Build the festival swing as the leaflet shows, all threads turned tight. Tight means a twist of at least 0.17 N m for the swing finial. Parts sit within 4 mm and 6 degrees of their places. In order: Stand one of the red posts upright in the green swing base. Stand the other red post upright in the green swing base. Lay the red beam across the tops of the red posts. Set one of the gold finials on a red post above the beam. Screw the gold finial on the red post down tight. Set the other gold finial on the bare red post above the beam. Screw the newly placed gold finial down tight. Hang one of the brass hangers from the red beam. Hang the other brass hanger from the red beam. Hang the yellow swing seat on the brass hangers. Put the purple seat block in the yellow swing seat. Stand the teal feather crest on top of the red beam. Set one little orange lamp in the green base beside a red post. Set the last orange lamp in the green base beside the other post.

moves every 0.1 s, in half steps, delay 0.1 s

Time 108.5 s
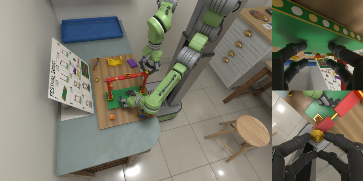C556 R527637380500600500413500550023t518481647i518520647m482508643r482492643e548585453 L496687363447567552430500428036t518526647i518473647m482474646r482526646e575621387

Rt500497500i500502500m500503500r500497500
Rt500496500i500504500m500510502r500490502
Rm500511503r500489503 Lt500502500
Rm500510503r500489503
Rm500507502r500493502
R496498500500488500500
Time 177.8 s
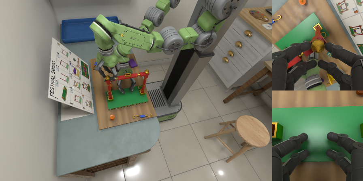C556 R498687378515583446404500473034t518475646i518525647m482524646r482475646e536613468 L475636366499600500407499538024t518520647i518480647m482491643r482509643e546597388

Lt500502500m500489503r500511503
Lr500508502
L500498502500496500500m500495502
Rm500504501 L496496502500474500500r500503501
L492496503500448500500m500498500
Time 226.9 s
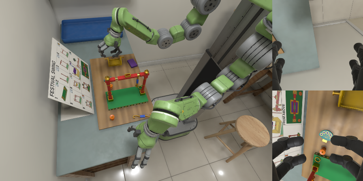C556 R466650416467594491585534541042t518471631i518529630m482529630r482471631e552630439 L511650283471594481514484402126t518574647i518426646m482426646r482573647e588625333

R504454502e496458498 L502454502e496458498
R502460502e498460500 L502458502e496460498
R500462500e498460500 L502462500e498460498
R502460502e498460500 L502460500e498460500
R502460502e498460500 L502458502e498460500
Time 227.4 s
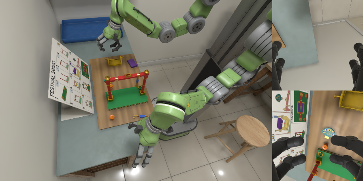C556 R466639416467594491585534541042t518471631i518529630m482529630r482471631e552619439 L511638283471594481514485402126t518574647i518426646m482426646r482573647e588613333

R502458502e498460500 L502458502e498460500
R502460502e498460500 L502460502e498460500
R502470500e500464500 L502470502e500464500
R502486500e500480500 L502484502e500480500
hold
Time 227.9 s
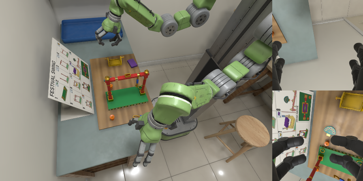C556 R466629416467594491585534541042t518471631i518529630m482529630r482471631e552608439 L511629283471594481514485402126t518574647i518426646m482426646r482573647e588603333

R502498502
hold
hold
L503510516t500498500i500502500m500502500r500499500
L504526534502500500500t500492500i500508500m500508500r500493500
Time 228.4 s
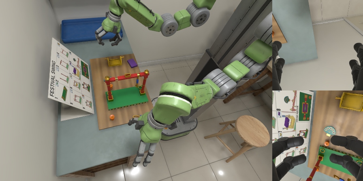C556 R466629416467594491585534541042t518471631i518529630m482529630r482471631e552608439 L511629283471594481514484402126t518574647i518426646m482426647r482573647e588602333

L503544550504500500500t500488500i500512500m500512500r500489500
L500558560506500500500t500489500i500512500m500511500r500489500
L500566566506500498500t500492500i500511500m500511500r500490500
L502568568506500498500t500494500i500511500m500511500r500490500
L502568570508500499500t500495500i500512500m500511500r500490500
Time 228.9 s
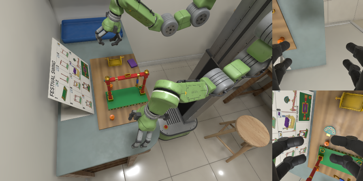C556 R466629416467594491585534541042t518471631i518529630m482529630r482471631e552608439 L511644298473595485514488402100t518559647i518443647m482442647r482558647e593608340

L500568568508502499500t500495500i500511500m500511500r500490500
L500568568506502500500t500493499i500512494m500511495r500490498
L502568568506500500500t500492500i500512490m500512491r500489494
L502570568506500500500t500491500i500512485m500512486r500488489
L500568568506500500500t500491496i500511489m500512488r500488486
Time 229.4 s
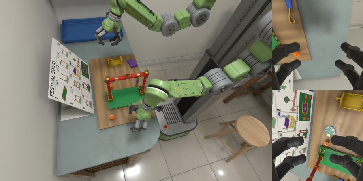C556 R466629416467594491585534541042t518471631i518529630m482529630r482471631e552608439 L510663317473596491514494401069t518548647i518463639m482462640r482541643e599615347

L502566566506500500500t500491492i500510494m500511493r500489489
L502560562506502500500t500491489i500509498m500510497r500490494
L501548550506502500500t500489488i500506499m500506499r500491498
L502532534504500500500t500490492i500504500m500504500r500495500
L503516516t500492496r500496500
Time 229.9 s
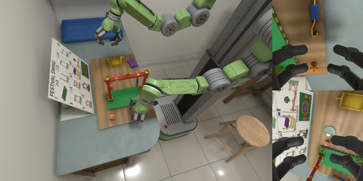C556 R466629417467594491585534541042t518471631i518529630m482529630r482471631e552608439 L510680333475597495513499401039t518531633i518476630m482476631r482524630e602620351

Lt500494499
L502498500t500495500r500499500
Lt500496500
hold
hold
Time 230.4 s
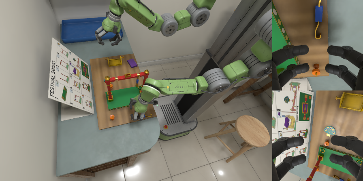C556 R466629416467594491585534541042t518471631i518529630m482529630r482471631e552608439 L510681334474597496513499401028t518522631i518478631m482478631r482522630e602621351

hold
hold
L502498498
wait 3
L498516502
L494536500
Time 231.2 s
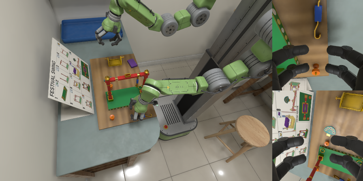C556 R466629417467594491585534541042t518471631i518529630m482529630r482471631e552608439 L510681334474597496513499401028t518522631i518478631m482478631r482522630e602620351

L494550500502502500500
L492554501
L494550500
L494542498
L496530500
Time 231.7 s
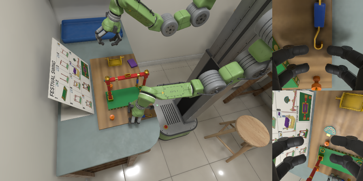C556 R466629416467594491585534541042t518471631i518529630m482529630r482471631e552608439 L507695334475597497512500401028t518522631i518478631m482478631r482522630e599623351

L500520500
L502510500
hold
hold
hold
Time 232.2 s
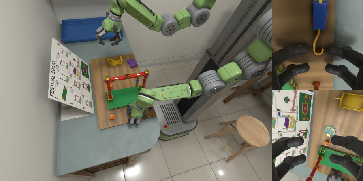C556 R466629417467594491585534541042t518471631i518529630m482529630r482471631e552608439 L507698334475597497512500401027t518522630i518478630m482478631r482522630e597623350

Lt500496500i500505501m500505500r500495500
hold
Lm500505499r500495500
Lt500498501i500504501m500505500r500495500
Lt500498501i500504501m500505500r500495500
Lt500497500i500504500m500505500r500495500
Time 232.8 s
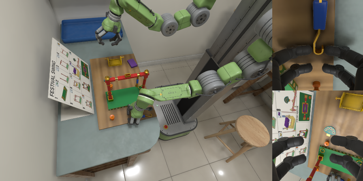C556 R466629417467594491585534541042t518471631i518529630m482529630r482471631e552608439 L506698334475597497512500401017t518517630i518484630m482484631r482515631e597623350

Lt500497500i500505500m500505500r500495500
Lt500500501i500500501m500505500r500495500
Lt500502501m500505500r500495500
Lm500505500r500495500
Lt500500501m500503500r500498500
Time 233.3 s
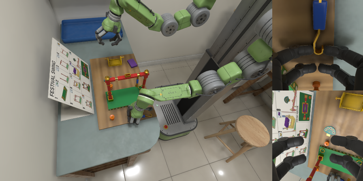C556 R466629417467594491585534541042t518471631i518529630m482529630r482471631e552608439 L506698334475597497512500401013t518516630i518486630m482492631r482508631e597623350

Lt500497500i500503499m500502498r500498498
Lt500496499i500505498m500504497r500496497
hold
Lt500496499i500506498m500504498r500496498
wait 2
L504492502
L506482502500500498500
L508468501501500490500t500497499
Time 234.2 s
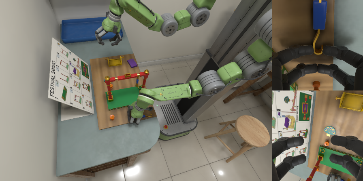C556 R466629417467594491585534541042t518471631i518529630m482529630r482471631e552608439 L507697334475597497512500401011t518514630i518487630m482494630r482506630e597623350

L514460503503500482500t500498499i500504498m500502499r500498499
L516454503503502478500
L518450503503502478500
L520440503503500478500
L522428503503500480500t500497498i500505498m500503498r500497498
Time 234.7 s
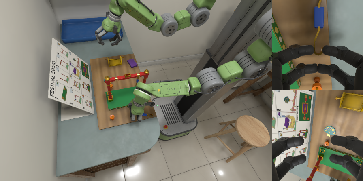C556 R466629417467594491585534541042t518471631i518529630m482529630r482471631e552608439 L511686335491600499511500401012t518515631i518487630m482494630r482506630e593619350

L524418502501500486500t500496498r500496498
L524410502i500506498m500504498
L516402507500498500500
L507398510498498504500i500506497
L495396514499498510500
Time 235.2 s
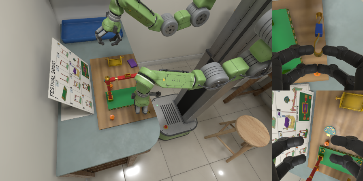C556 R466629417467594491585534541042t518471631i518529630m482529630r482471631e552608439 L516662336497600499512500401011t518514630i518487631m482494630r482506630e593610350

L487396517497498512500
L483396517497496514500
L481396519497496514500
L483396519497496514500
L483398519497496514500
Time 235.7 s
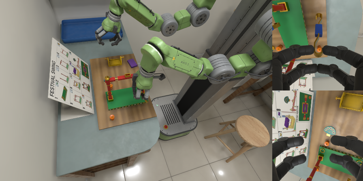C556 R466629417467594491585534541042t518471631i518529630m482529630r482471631e552608439 L511634341484599496515498401011t518514630i518487631m482494630r482506630e593600351

L481400521497496516500
L476402530497496518500
L465414542495496522500
L453430555494496526500
L446450566494494528500
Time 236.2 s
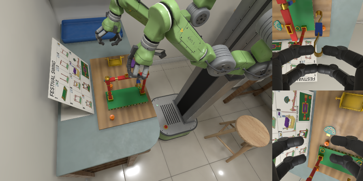C556 R466629416467594491585534541042t518471631i518529630m482529630r482471631e552608439 L502609349467594491520497402011t518514630i518487631m482494630r482506630e589591354

L441468574496494528500
L437484578496496530500
L437500580496496530500
L439520576496496530500
L446540568498496526500
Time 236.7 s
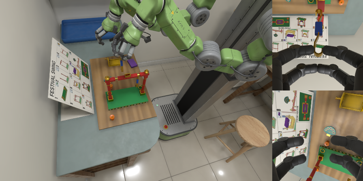C556 R466629417467594491585534541042t518471631i518529630m482529630r482471631e552608439 L484603369445582484525498403011t518514630i518487631m482494630r482506630e582594363

L465568544499498520500
L483592519499500512500
L497600492
L504592472
L505566460i500505498m500503499r500497499
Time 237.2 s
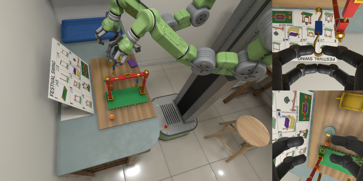C556 R466629417467594491585534541042t518471631i518529630m482529630r482471631e552608439 L476624376436574482527500404011t518514630i518487630m482494630r482506630e585605367

L505538460t500498499i500503498m500502499r500498499
L504514476
Li500504498
hold
hold
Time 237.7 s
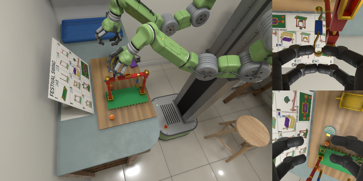C556 R466629417467594491585534541042t518471631i518529630m482529630r482471631e552608439 L477631370435574482527500404012t518515631i518487630m482494630r482506630e588610363

L509514491500498500500
L517528483498496500500
L519524477
L514512475
L511512477
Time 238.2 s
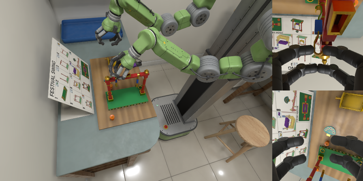C556 R466629417467594491585534541042t518471631i518529630m482529630r482471631e552608439 L480636366436574480528499404012t518515631i518487630m482494630r482506630e591612362

L507514484
L503516492
L504518496
L504518498
hold
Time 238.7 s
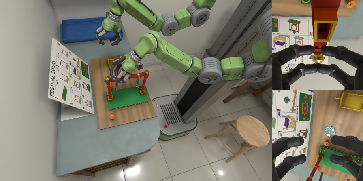C556 R466629417467594491585534541042t518471631i518529630m482529630r482471631e552608439 L480638363435574480528499404011t518514629i518486631m482494630r482506630e593613361

Li500506498r500497499
Lt500498501i500506497m500504498r500496498
L504516502i500507497
L501508508
L499500518502500500500
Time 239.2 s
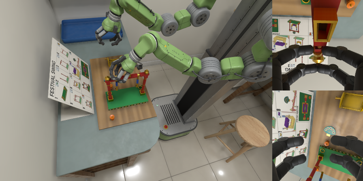C556 R466629417467594491585534541042t518471631i518529630m482529630r482471631e552608439 L480638364436574480528499404011t518514629i518486631m482494630r482506630e593613361

L496494528
L494494530
L497494520
Li500504498m500502499r500498499
Lt500497498
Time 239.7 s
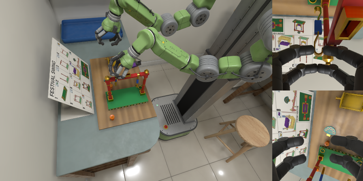C556 R466629417467594491585534541042t518471631i518529630m482529630r482471631e552608439 L479637369436574481529500404011t518515631i518487630m482494630r482506630e591612363

hold
hold
hold
hold
hold
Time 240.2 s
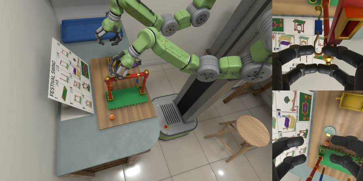C556 R466629417467594491585534541042t518471631i518529630m482529630r482471631e552608439 L479637369436574481528500404011t518515631i518487630m482494630r482506630e591612363

hold
L505496492496500502500
L509492485494498504500
L511494481
L511500477
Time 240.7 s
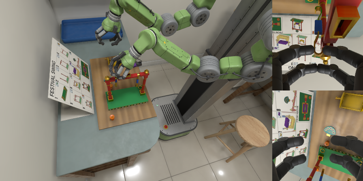C556 R466629417467594491585534541042t518471631i518529630m482529630r482471631e552608439 L480636367435573479529498404011t518515631i518487630m482494630r482506630e592613362

L507508482
L503514490
L504516496
L504516498
L504518498
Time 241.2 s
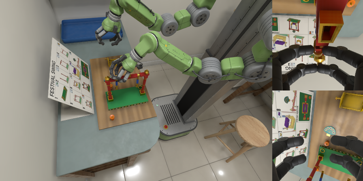C556 R466629417467594491585534541042t518471631i518529630m482529630r482471631e552608439 L480638364434572478529498404011t518514629i518486631m482494630r482506630e594614361

Lt500499501
Li500506497m500503498r500497498
Lm500504498
L504514502t500498501i500507497r500496498
L503506510
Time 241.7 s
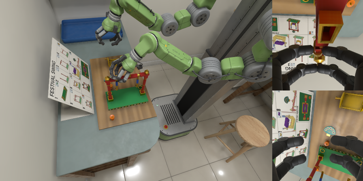C556 R466629417467594491585534541042t518471631i518529630m482529630r482471631e552608439 L480638364434572478529498404011t518514629i518486630m482494630r482506630e594614361

L501498518
L498494528
L496492532
L497492522
Li500504498m500502499r500498499
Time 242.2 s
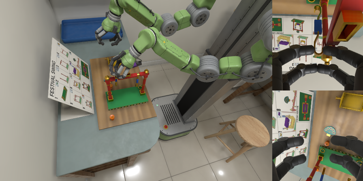C556 R466629417467594491585534541042t518471631i518529630m482529630r482471631e552608439 L479637370435573478529498404011t518515631i518487630m482494630r482506630e592613363

Lt500497498
hold
hold
hold
hold
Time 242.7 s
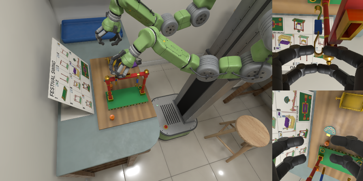C556 R466629417467594491585534541042t518471631i518529630m482529630r482471631e552608439 L479636370435573478529498404011t518515631i518487630m482494630r482506630e592612363

L507494490500498498500
L511490479500496496500
L510494473
L508502473
L507508482
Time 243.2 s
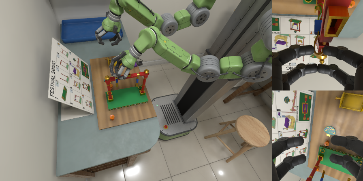C556 R466629417467594491585534541042t518471631i518529630m482529630r482471631e552608439 L481636366436574477531497405011t518515631i518487630m482494630r482506630e592612362

L507512490
L506514494i499503499
L504516498
hold
Lt500499501i499505498
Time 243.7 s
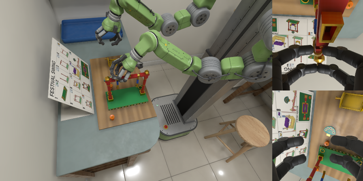C556 R466629417467594491585534541042t518471631i518529630m482529630r482471631e552608439 L481637364436573477531498405011t518514629i518486631m482494630r482506630e594613361

L506514498i499506497
Lt500498500i499507496m500503498r500497498
Li499507496m500504498r500496498
Li499507497
L504512502498500498500i499507497
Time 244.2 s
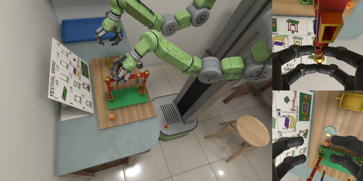C556 R466629417467594491585534541042t518471631i518529630m482529630r482471631e552608439 L481638364436573477531498405011t518514629i518486630m482494630r482506630e594613361

L503502510498498496500i499507497
L499494518i499507497
L496490526500498498500
L496488528i499505497
L499492516t501498499i499504498m500502499r500498499
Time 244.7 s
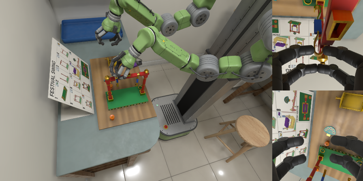C556 R466629417467594491585534541042t518471631i518529630m482529630r482471631e552608439 L480636368438575476532496405011t518515630i518487630m482494630r482506630e591612363

Li499504498
Li499504498
Li499504498
L500498496i499504498
L497498486496500500500i499504498
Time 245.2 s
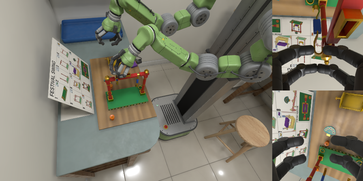C556 R466629417467594491585534541042t518471631i518529630m482529630r482471631e552608439 L480636370438575476532496405012t519515631i518487630m482494630r482506630e590611364

L497498478i499504498
L502500476498500500500i499504499
L507502478
L507508484
L505512490
